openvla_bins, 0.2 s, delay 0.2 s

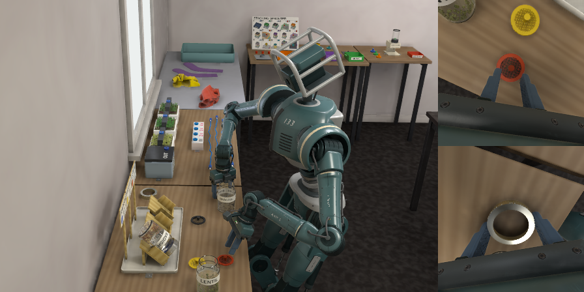R 15 212 2250, -2 90 44, 86 -21 46, 72. L 42 370 1827, -40 87 30, -28 -43 86, 34. Base. Camera 1193, 2 -90 -44

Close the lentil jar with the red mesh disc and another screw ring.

128 128 128 128 128 128 143 127 131 129 128 127 128 79 128 128 128
